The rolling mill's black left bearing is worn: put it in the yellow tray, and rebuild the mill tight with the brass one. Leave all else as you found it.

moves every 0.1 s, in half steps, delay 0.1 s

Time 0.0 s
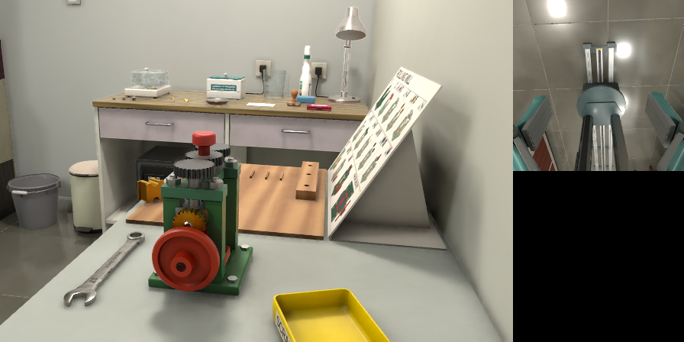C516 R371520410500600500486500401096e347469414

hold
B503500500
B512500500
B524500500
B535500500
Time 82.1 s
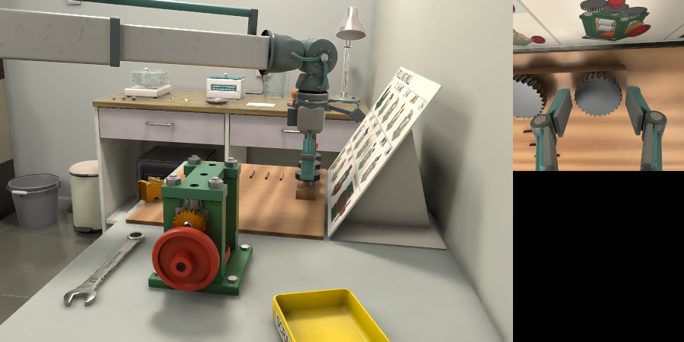C516 R522566489500600500484500401059e498509482

R455430437500554500500
R439444414500574500500
R428454402500586500495
R423458399500590500491
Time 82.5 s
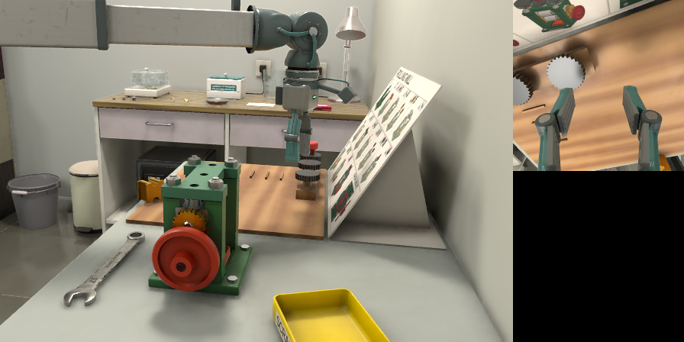C516 R514555478500600500453500412051e492498473

R425460396500590500500
R425460398500590500496
R425460396498590500500
R423460399498590502496
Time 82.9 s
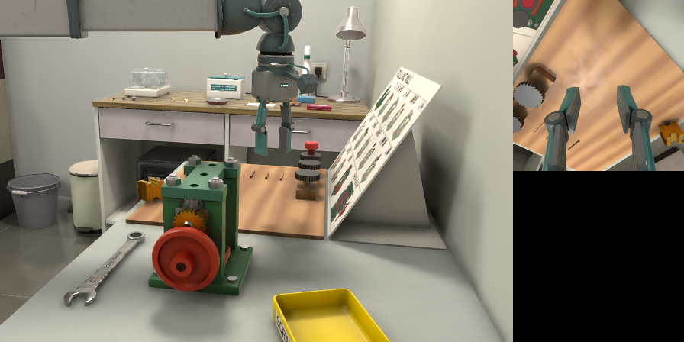C516 R501547460501600500414501449040e478492457

R425462396500590502500
R425460398500590500496
R425460396500592500500
R425462398498590500496
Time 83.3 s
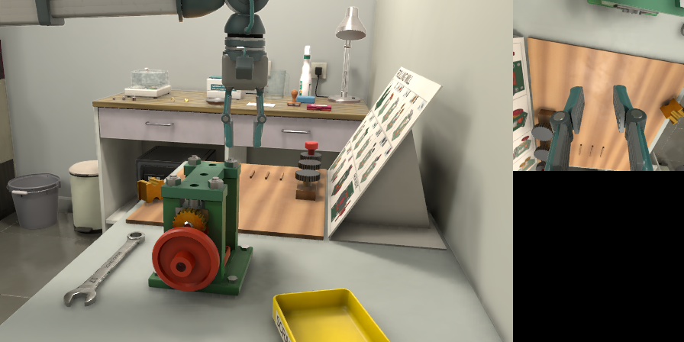C516 R488540442500600500400500501032e465486441

R430470402500586500500
R436478411500578500500
R450488430500562500500
R464492452498544500500
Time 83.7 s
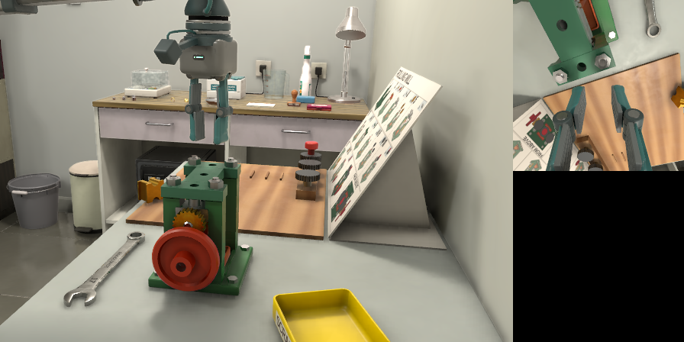C516 R476535426500600500413500549028e452481426

R481496475498524500500
hold
hold
hold
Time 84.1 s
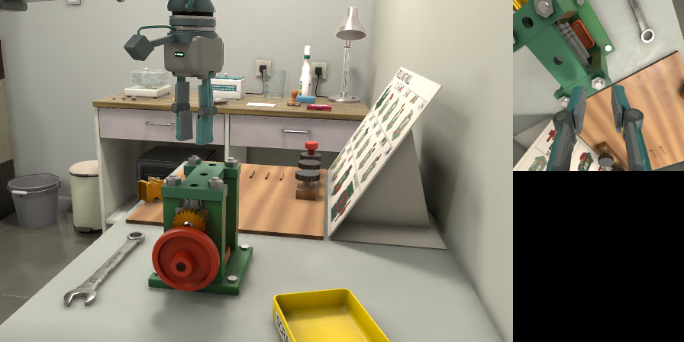C516 R472535421500600500421501562028e447480421

R500510500
R500520500
R500530500
R500534500
R500532500
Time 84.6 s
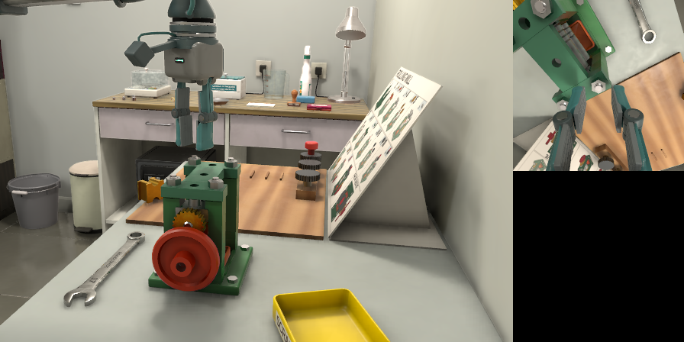C516 R472537421500600500421501562028e447483421

R500528500500502502500
R500516500
hold
hold
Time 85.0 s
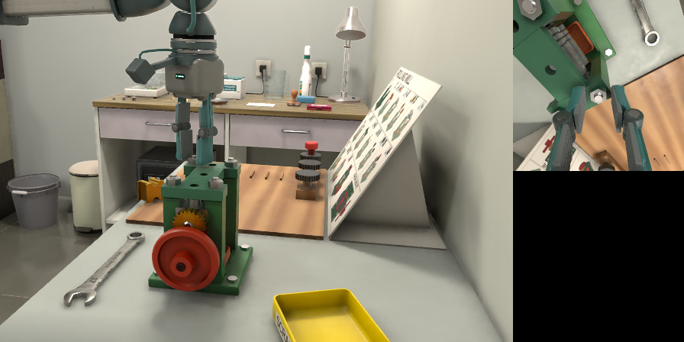C516 R472542421500600500422500562028e447487421

R500500500500500500472
hold
hold
hold
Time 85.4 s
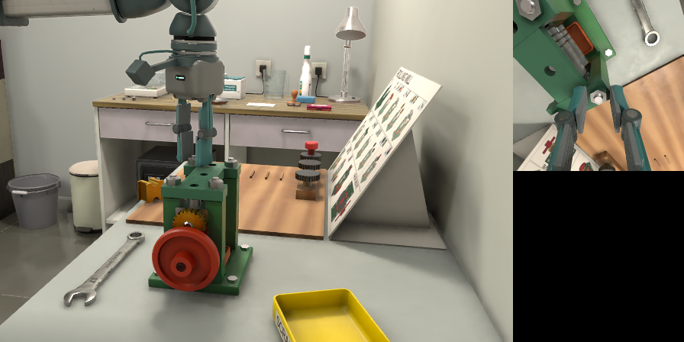C516 R472542421500600500422500562021e447487421

hold
hold
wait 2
R500500500500490500500
R500502500500480500500
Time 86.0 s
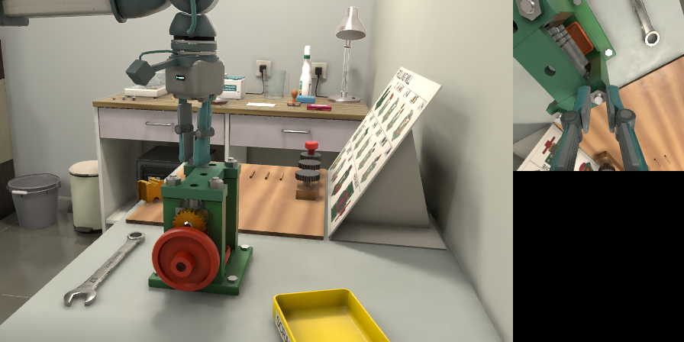C516 R472542421500600500422500562016e447487421

R500502500500468500500
R500502500500462500500
R500502500500456500500
R500502500500454500500
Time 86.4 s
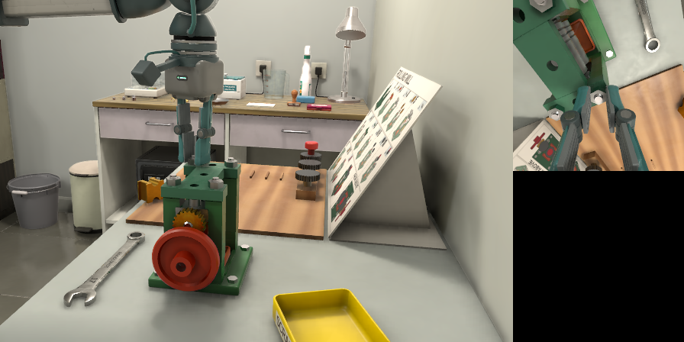C516 R472542421500600500413500550016e447487421

R500502500500464500500
hold
hold
hold
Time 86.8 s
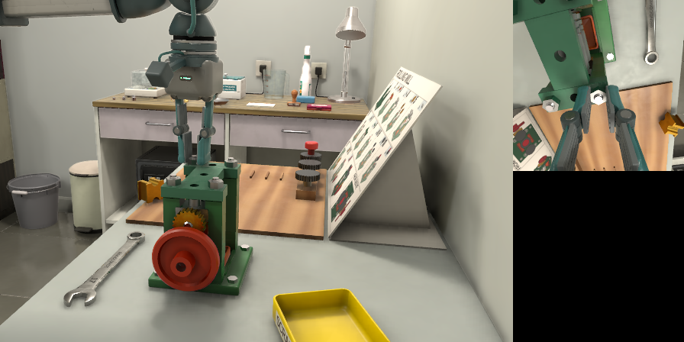C516 R472542421500600500405500530016e447487421

hold
R500502498500460500500
R500500498500418500500
R500500498500382500500
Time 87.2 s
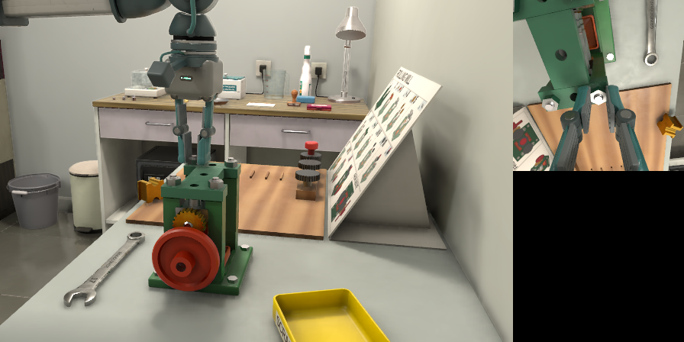C516 R472542421500600500403500525016e447487421

R500500500500368500500
R500500500500362500500
R500500500500362500500
R500500500500362500500
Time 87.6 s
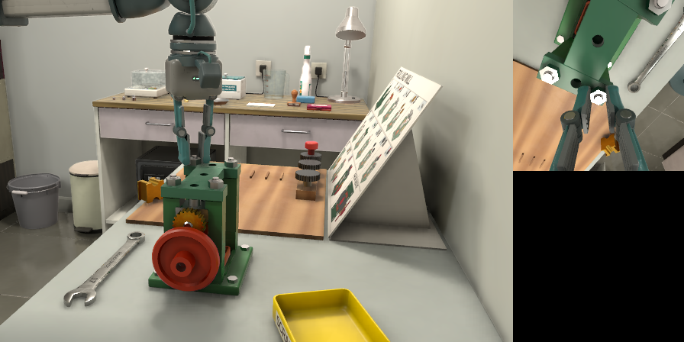C516 R472542421500600499412500453016e447487421

R502500500500362500500
R502500500500360502500
R502500500500360502500
R502500500500360502500
